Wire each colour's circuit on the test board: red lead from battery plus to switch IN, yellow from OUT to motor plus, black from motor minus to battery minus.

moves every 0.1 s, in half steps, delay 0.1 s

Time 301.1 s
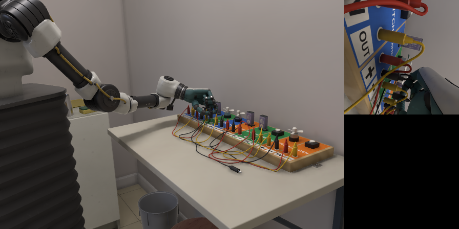C516 R537581533545548425587496550001t518535606i519556608m507545563r490543556l478542551e439552501

Rt500504498
hold
hold
hold
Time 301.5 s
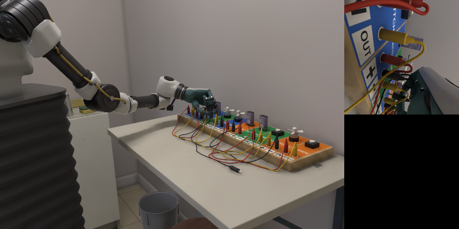C516 R537581533545548425587496550001t518535606i519556608m507545565r490543558l479541552e439552501

R496494497
hold
hold
hold
R498502502
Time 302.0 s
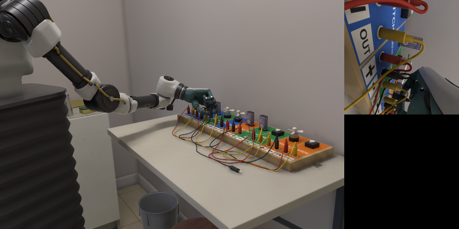C516 R537581533545548425587496550001t518535606i519556608m507545565r490543558l479541552e439552501

R496508501500500502500
R496510501
R496506501
R498502502
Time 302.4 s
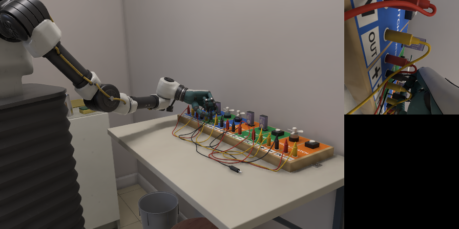C516 R537583533545548425587497550001t518535606i519556608m507545565r490543558l479541552e439552501

hold
hold
hold
R498498500t500506497i501494497m500500501r500499501l500500501
R498500500t501509495i502491495m500499500r499500500
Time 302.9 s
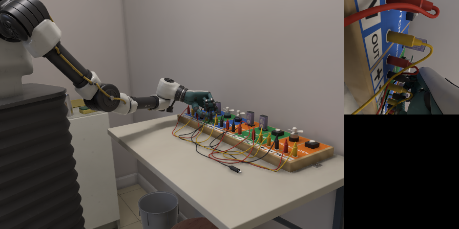C516 R537583533545548425587497550001t518535606i519556608m507545565r490543558l479541552e439552501

Rt501510495m500500499r499500499l500500499
Rm500501498r500501498l500501499
Rt501510495i501490494l500501499
Ri501491495
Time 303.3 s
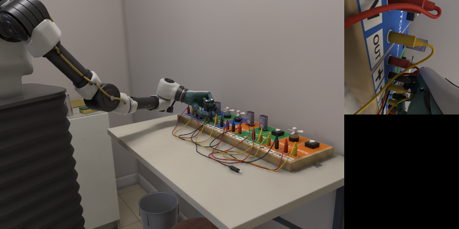C516 R537584533545548425587497550001t517535606i518556608m507545564r490543557l478542552e439552501

Rm500500499l500500499
hold
hold
R496498499
R496502499
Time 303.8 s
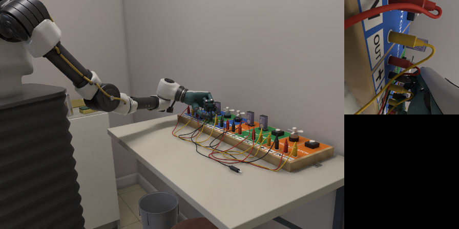C516 R537584533545548425587497550001t517535606i519556608m507545563r490543556l478542551e439552501

R496506499
R496510499t502511495i502489494
R496512497t502513493i503487492
R496512497t502515492i503486491
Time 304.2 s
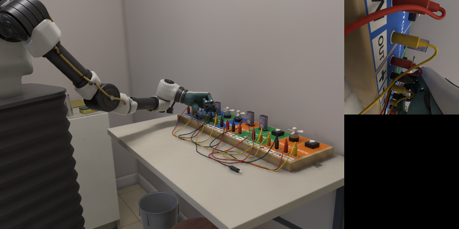C516 R537585533545548425587496550000t517535606i518556608m506545563r490543556l478542551e439552501

R496516497t503517491i504484490
R496518499t503518489i504482488
R496520499t504520488i505481487
R496520499
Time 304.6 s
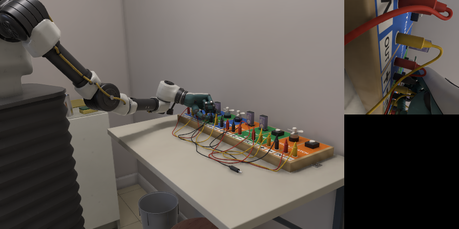C516 R537586533545548425587496550000t516536606i518556608m506545563r490543556l478542551e440551502

R496522497
R498498500i504481487
hold
hold
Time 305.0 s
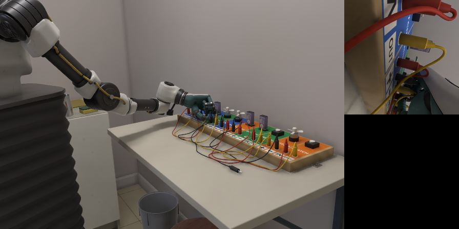C516 R537587533545549425587496550000t517536606i519556609m506545563r490543556l478542551e439552501

hold
hold
hold
R496496499t503518489i504482488m500500501l500500501
R496492501t502510494i502491493m500499504r500498502l501498502
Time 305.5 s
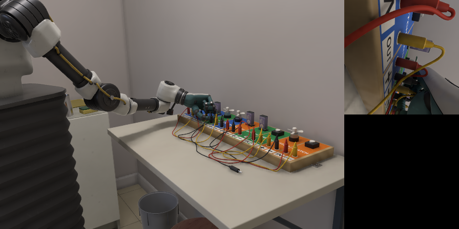C516 R537587533545549425587497550000t517536606i519556609m506545563r490543556l478542551e439552501

R490476510500498500500t501498499i500504498m500499506r500499504l501499504
R483458523502494502500t501492501i499509499m500498508r500498505l501499505
R478430530507484507500t500491502i499510500m500499509r500499504l500499504
R478418528510476512500t499494501i498507501m500500506r500500502l500500502
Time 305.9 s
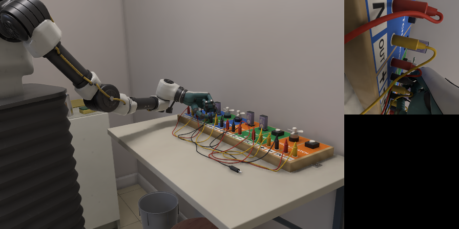C516 R536582536546550426586497552006t518531606i518562607m506543570r490541561l479540555e437553502

R485438515508480510500i499502500r500500502l500500502
R493470505t500500499m500501500r500500502
Ri500499500l500500502
R500496500500500500500t500501500r500500502
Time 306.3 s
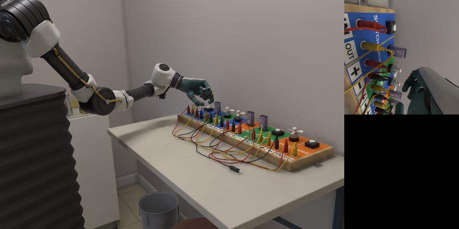C516 R534573539551556434580500561012t517528606i517566608m506543574r490541564l478540558e435554500

hold
Rr500500502l501499501
B501500496
B503499484
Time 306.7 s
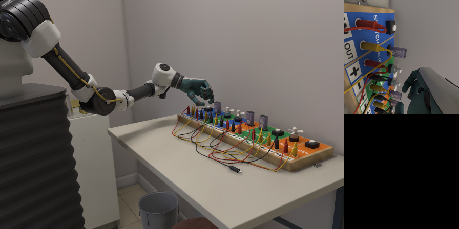C516 R534573538550556434580500560011t517529607i517566608m506544574r490541566l479539560e435554500

B506497467
B510496451
B512495439
B514494431
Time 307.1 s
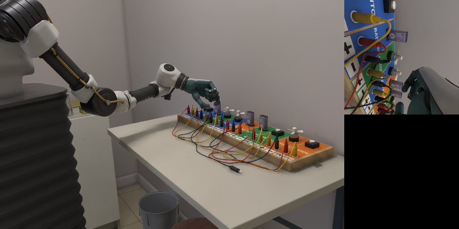C516 R540573522543556429585499552011t517529607i517566608m506544574r490541566l479539560e440554493

B514493428
B513494432
B511495439
B509496452
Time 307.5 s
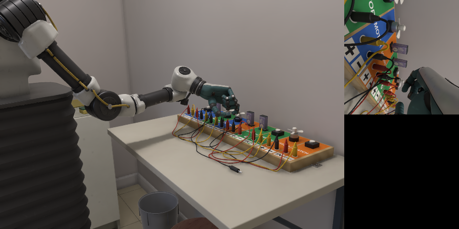C516 R550573486527556422595500532011t517529607i517566608m506544574r490541566l479539560e444554481

B506498469
B503499486
hold
hold
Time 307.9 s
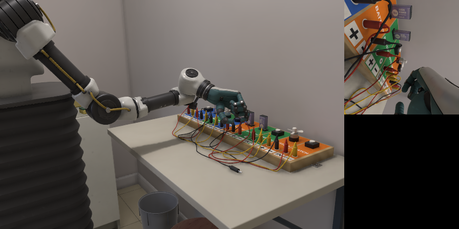C516 R551573477522556420596500527011t517529607i517566608m506544574r490541566l479539560e445555478

hold
hold
R488506455507490503500
R476514412515480507500
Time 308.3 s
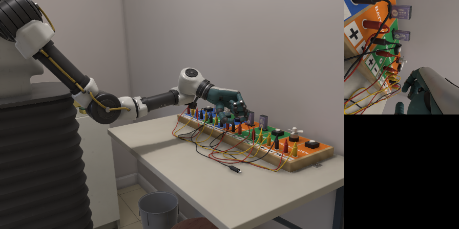C516 R550573476523557421596500528011t517529607i517566608m506544574r490541566l479539560e444555476

R468524380519474510500
R469528384519472510500
R473540399519472510500
R477548416519472510500
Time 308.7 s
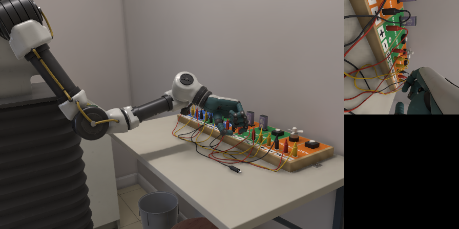C516 R546579456532566432590501543011t517529607i517566608m506544574r490541566l479539560e436562448

R481552437519474510500
R486548457519476510500
R490532476513484507500
hold
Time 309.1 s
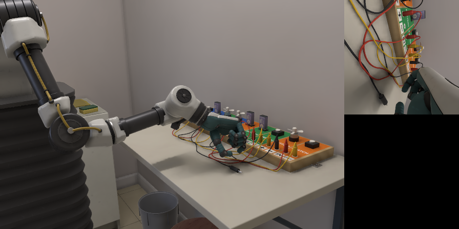C516 R543590444538576448581500559011t517529607i517566608m506544574r490541566l479539560e432558427

hold
hold
hold
hold
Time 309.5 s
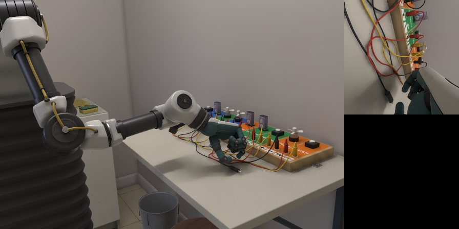C516 R543590444538577448581500559011t517529607i517566608m506544574r490541566l479539560e432558427

hold
R500498502
hold
R500498502
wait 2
R496516501500502500500t500502499i500498499
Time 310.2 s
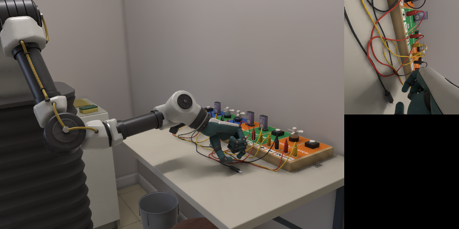C516 R543591444538577448581500559011t517529607i517566608m506544574r490541566l479539560e432558427

R494534501500506500500t501506497i501494497m500500498r500500498l500500498
R492538500t500503499i500497499m500500499r500500499l500500499
R496526501t501507498i501493498m500500498r500500498l500501498
R498512500t500499501i500500501m500500501r500500501l500500501
